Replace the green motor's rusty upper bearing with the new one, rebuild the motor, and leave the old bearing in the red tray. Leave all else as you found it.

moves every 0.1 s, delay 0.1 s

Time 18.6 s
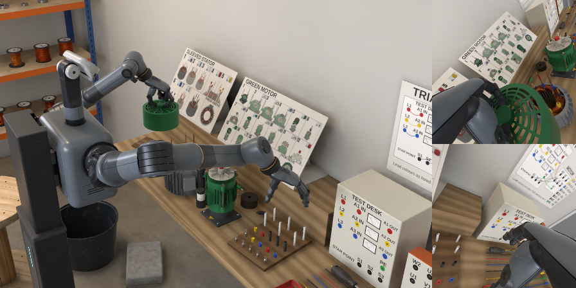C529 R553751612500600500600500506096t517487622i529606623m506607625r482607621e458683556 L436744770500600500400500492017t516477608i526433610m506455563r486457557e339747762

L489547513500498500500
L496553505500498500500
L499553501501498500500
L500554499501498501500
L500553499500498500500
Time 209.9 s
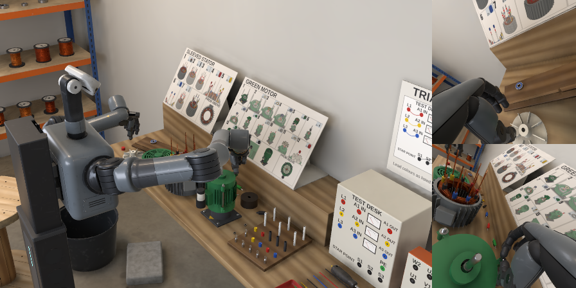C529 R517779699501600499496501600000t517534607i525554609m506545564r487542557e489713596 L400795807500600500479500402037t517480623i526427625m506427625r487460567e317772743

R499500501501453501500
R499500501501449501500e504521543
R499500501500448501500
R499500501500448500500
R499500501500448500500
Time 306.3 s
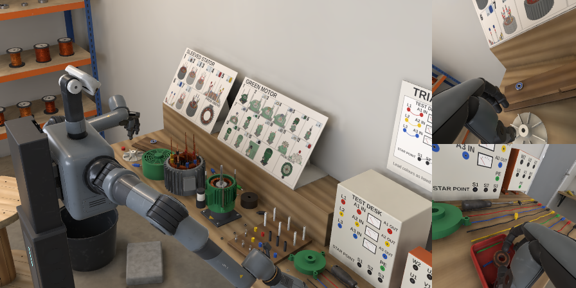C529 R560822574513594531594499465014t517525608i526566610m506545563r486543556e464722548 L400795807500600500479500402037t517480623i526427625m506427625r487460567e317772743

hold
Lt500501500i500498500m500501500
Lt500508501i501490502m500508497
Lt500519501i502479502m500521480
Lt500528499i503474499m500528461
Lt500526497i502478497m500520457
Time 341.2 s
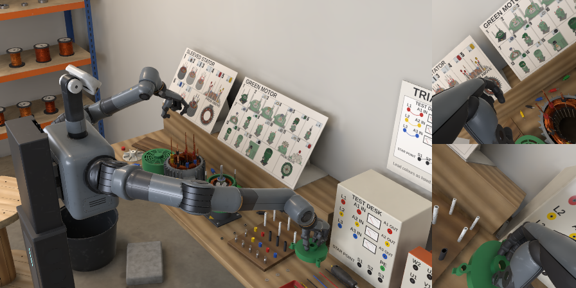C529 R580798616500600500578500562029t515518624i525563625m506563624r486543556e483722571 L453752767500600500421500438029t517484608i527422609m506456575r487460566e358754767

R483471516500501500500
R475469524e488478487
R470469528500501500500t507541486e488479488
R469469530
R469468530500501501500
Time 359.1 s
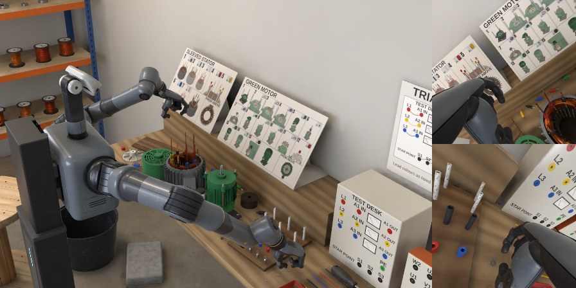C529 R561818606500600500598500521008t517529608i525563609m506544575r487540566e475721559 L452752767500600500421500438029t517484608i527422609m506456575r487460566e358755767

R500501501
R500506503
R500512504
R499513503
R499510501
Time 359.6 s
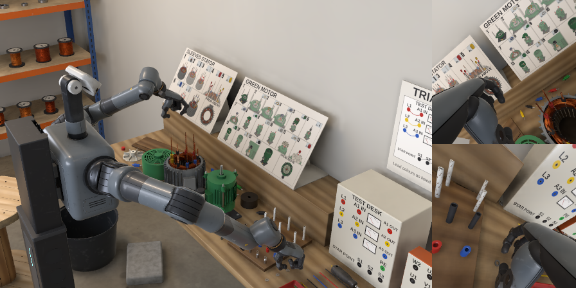C529 R561822607500600500598500521008t517529608i525563609m506544575r487540566e476723560 L453752767500600500421500438029t517484608i527422609m506456575r487460566e358755767

R500508501
R500507501
R500504500
hold
hold
Rt500505500i499495500
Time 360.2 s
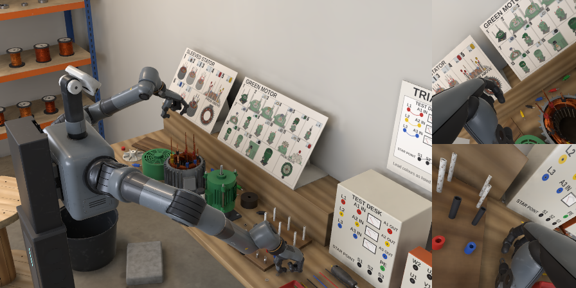C529 R561825608500600500598499521007t517529607i525563609m506544575r487540566e476725561 L452752767500600500421500438029t517484608i527422609m506456575r487460566e358755767

hold
hold
Ri499495500
Rt500501500
Rt500502500i499495500
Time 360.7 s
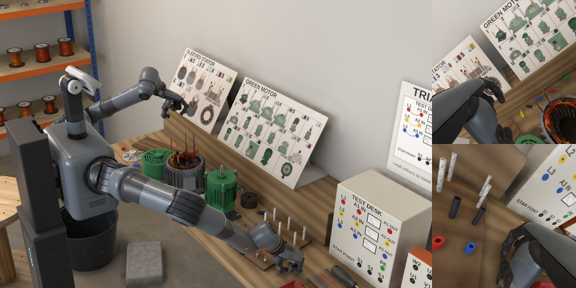C529 R561825608500600500598499521000t517534607i525557609m506544575r487540566e476725561 L452752767500600500421500438029t517484608i527422609m506456575r487460566e358755767

Rt500499500i500499500
Rt501502499i500498498m500500498r500501498
R499501499i500498498m500500497r500500497
R500498500t501504498i500496498
R500495500t501504499m500500497r500500497
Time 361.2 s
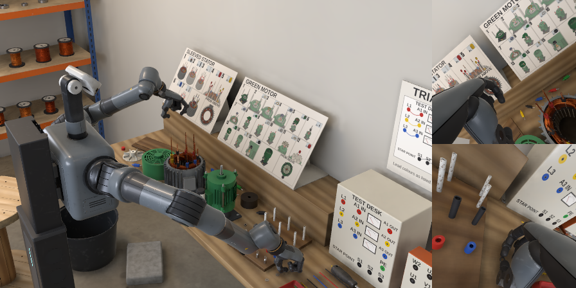C529 R561825608500600500598500521000t517534607i525556608m506544572r487540564e476725561 L452752767500600500421500438029t517484608i527422609m506456575r487460566e358755767

R500491500m500500497r500500497
R500490500m500500497
R500489500m500500497r500500497
R500489500
R500488500m500500497r500501498
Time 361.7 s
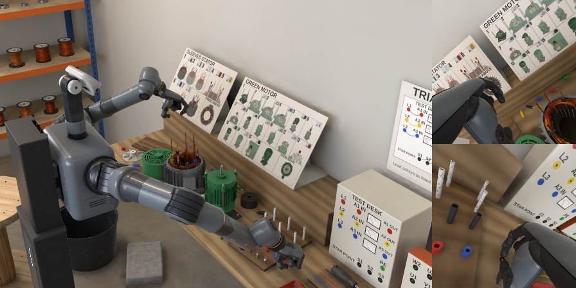C529 R561819608500600500598500521000t517534608i525555609m506544568r487540560e475722560 L453752767500600500421500438029t517484608i527422609m506456575r487460566e358755767

R500491500
R500496500
Rr500501499
hold
hold
R491489519500498500500
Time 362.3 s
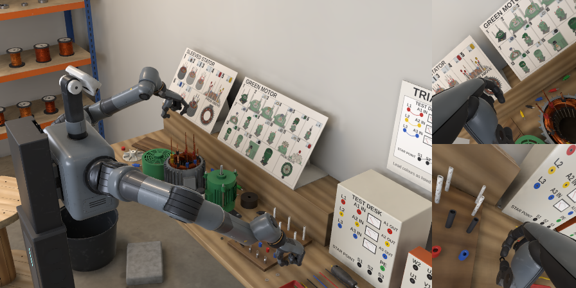C529 R561817608500600500598500521000t517534608i525555609m506544566r487542558e475721559 L453752767500600500421500438029t517484608i527422609m506456575r487460566e358755767

R482479537500495500500
R478474546499494500500
R477474546499495500500
R478475545500495501500e503491506
R479476544501495501500e504491507
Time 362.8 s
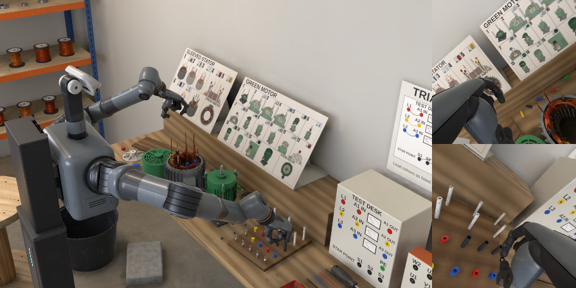C529 R551806628501600500596500529000t517534608i525555609m506544566r487542558e474718560 L452752767500600500421500438029t517484608i527422609m506456575r487460566e358755767

R478475545500495500500e506492510
R478476544500495500500
R478476545500494500500
R478476545500494500500
R478476545500495501500
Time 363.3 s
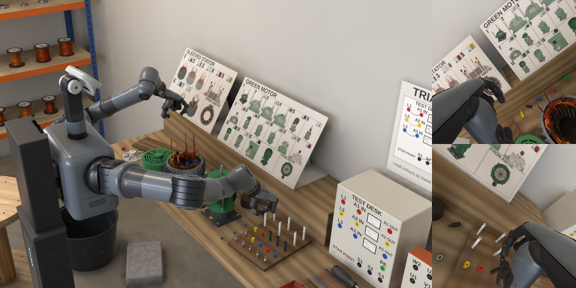C529 R539792654500600500592500539000t517534608i525555609m506544566r487542558e479714567 L452752767500600500421500438029t517484608i527422609m506456575r487460566e358754767

R479475545500495501500
R478475545500494500500e511492524
R478476545500494500500e511491527
R478476544500495500500e510492528
R478475544500495500500e509492529
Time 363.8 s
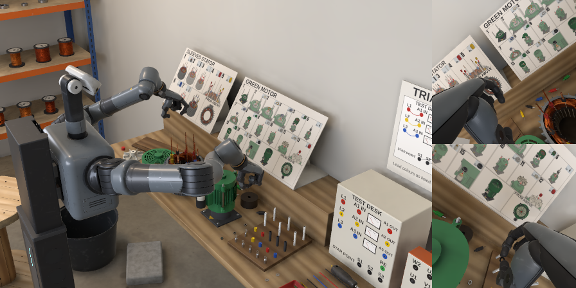C529 R527778679500600500588500548000t517534608i525555609m506544566r487542558e485710580 L452752767500600500421500438029t517484608i527422609m506456575r487460566e358754767

R479475544500495500500
R479478543500495500500
R484489533500496500500
R490501521
R496508509501499500500
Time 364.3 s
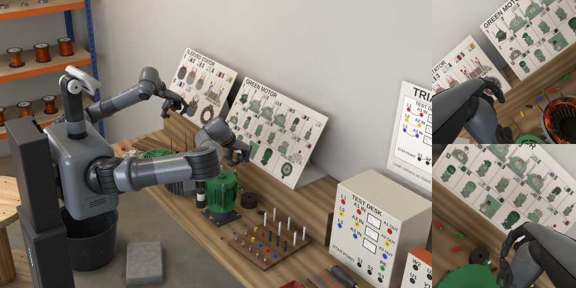C529 R518770697500600499584500554000t517534608i525555609m506544566r487542558e488708593 L452752768500600500421500438029t517484608i527422609m506456575r487460566e358754767

R499509502
R500505499
hold
hold
hold
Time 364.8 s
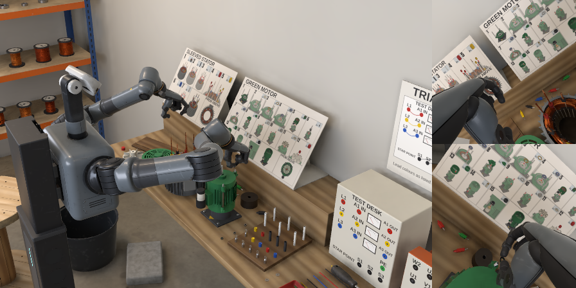C529 R517773698500600500583500555000t517534608i525555609m506544566r487542558e488709595 L452752767500600500421500438029t517484608i527422609m506456575r487460566e358754767

R500503499
R500506499
R500507500
R500506500
R500506500
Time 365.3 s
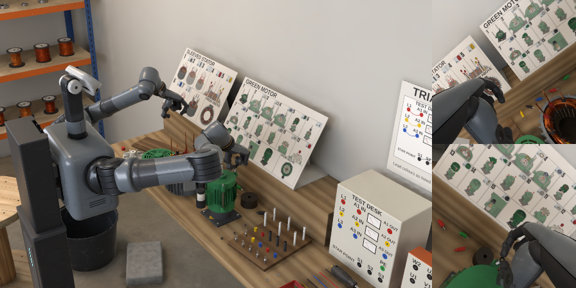C529 R517776698500600500584500555000t517534608i525555609m506544566r487542558e489711595 L453752767500600500421500438029t517484608i527422609m506456575r487460566e358754767

R500505500
R500504500
R500504500e500498502
R500504500
R500503500
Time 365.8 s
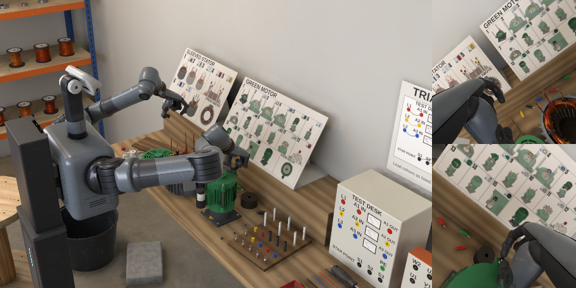C529 R517778698500600500584500555000t517534608i525555609m506544566r487542558e489711595 L453752767500600500421500438029t517484608i527422609m506456575r487460566e358754767

hold
hold
hold
Rt500502499i500498500
Rt501500500i500499500
Rt500499500i500501500
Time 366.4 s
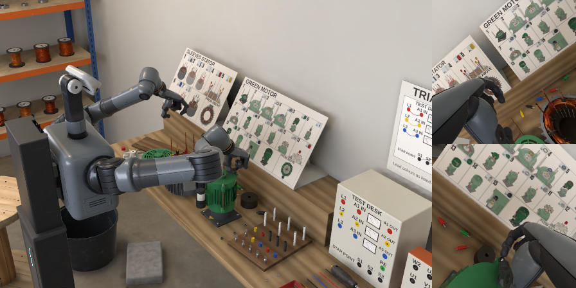C529 R517779698500600500583500555000t517534608i525555609m506544566r487542558e489711595 L452752767500600500421500438029t517484608i527422609m506456575r487460566e358754767

Rt500498500i500502499
Rt500497500i501503500
Rt500496500i501506500m500500504r500499504
Rt500498500m500500506r500499505
Rm500500506r500499506
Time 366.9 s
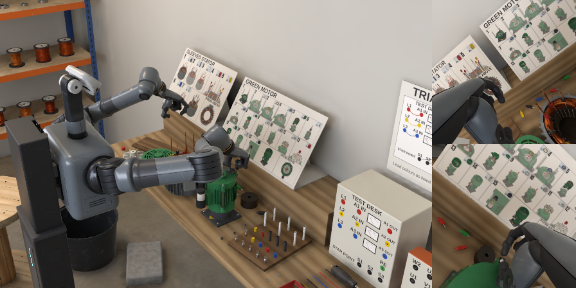C529 R517779698500600500583500555005t517531608i525560609m506544568r487541560e489711595 L452752767500600500421500438029t517484608i527422609m506456575r487460566e358754767

Rm500500505r500499505
Ri500501500
R500498500m500500502r500500502
R500495500r500500501
R500493500m500500501
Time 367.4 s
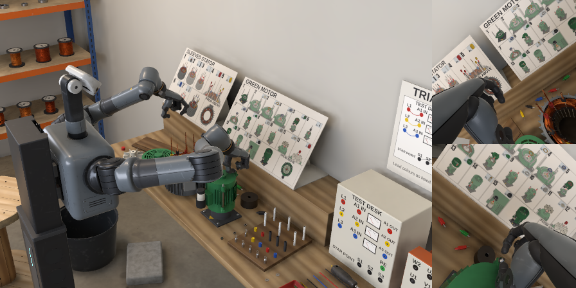C529 R517778698500600500583500555006t517530608i525562609m506544574r487540566e489711595 L453752767500600500421500438029t517484608i527422609m506456575r487460566e358754767

R500492500
R500492500
R500492500
R500494499
hold
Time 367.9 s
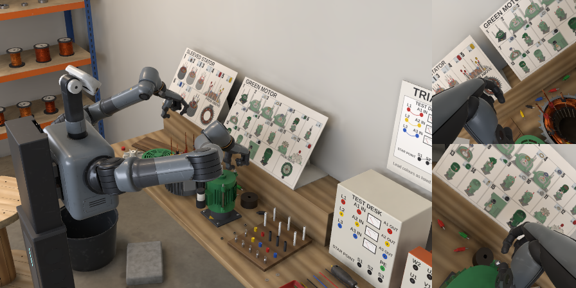C529 R517775698500600500584500555006t517530608i525563609m506544575r487540566e489710595 L452752767500600500421500438029t517484608i527422609m506456575r487460566e358754767

hold
hold
R507500480500503500500t500499500i500501500
R514500460500506500500
R517502450500507500500
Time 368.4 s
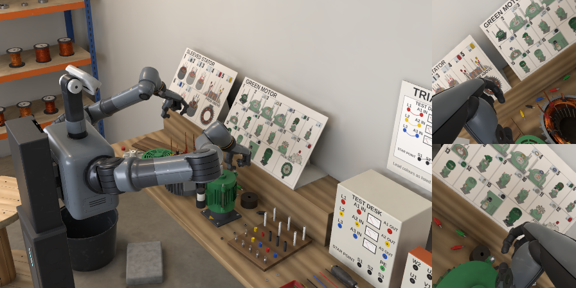C529 R520774690500600500586500551007t517530608i525563609m506544575r487540566e487709588 L452753768500600500421500438029t517484608i527422609m506456575r487460566e358754767

R517504449500507500500e486496463
R517509451499507500500
R517512454499507500500
R516518456499507501500
R516521456500507500500
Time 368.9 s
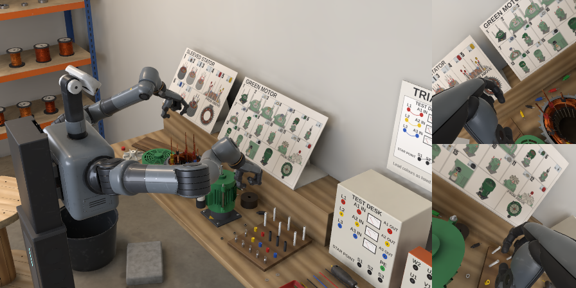C529 R528778667500600500591500541008t517529608i525563609m506544575r487540566e481709573 L452752767500600500421500438029t517484608i527422609m506456575r487460566e358754767

R515523456500507500500
R515523456500507500500
R515524456500507500500
R515524457500507500500
R515524457500507500500
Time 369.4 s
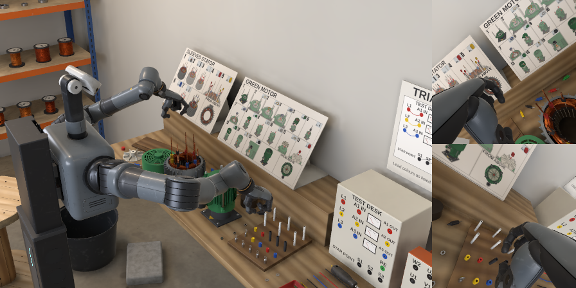C529 R537791643500600500596500529008t517529608i525563609m506544575r487540566e474712560 L452752767500600500421500438029t517484608i527422609m506456575r487460566e358754767

R515523457500507500500
R515523457500506500500
R515524457500506500500
R515524457500507500500
R515523457500507500500e497501497
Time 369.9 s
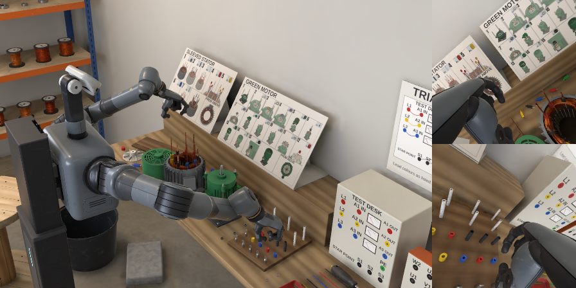C529 R546805617499600500599500516008t517529608i525563609m506544575r487540566e468715554 L452752767500600500421500438029t517484608i527422609m506456575r487460566e358754767

R515523457500507499500
R514523460500507499500
R509524471
R505520486500502500500
R502512495
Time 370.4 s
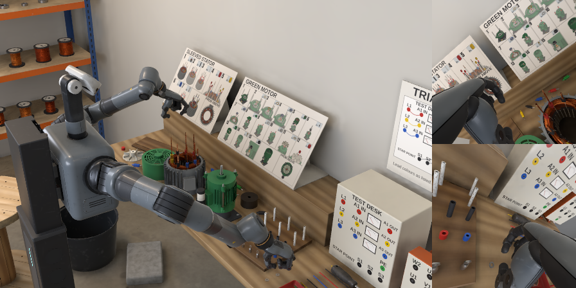C529 R552817600500600500600500506008t517529608i525563609m506544575r487540566e468717553 L453752767500600500421500438029t517484608i527422609m506456575r487460566e358754767

R500504500
hold
hold
R500504503
R500509505
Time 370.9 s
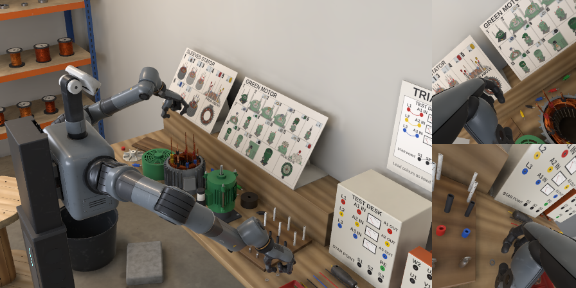C529 R552819600500600500600500506008t517529608i525563609m506544575r487540566e469718554 L452752767500600500421500438029t517484608i527422609m506456575r487460566e358754767

R500510505
R500509504
R500507502
R499507500
R499506500
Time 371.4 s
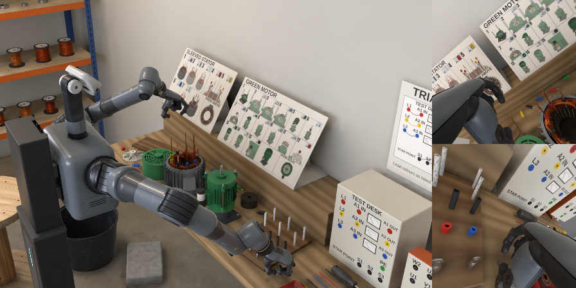C529 R552824602500600500600500506008t517529608i525563609m506544575r487540566e471721556 L452752767500600500421500438029t517484608i527422609m506456575r487460566e358754767

R500506500
hold
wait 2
Rt500503500i500498500
Rt500505500i499495500
hold
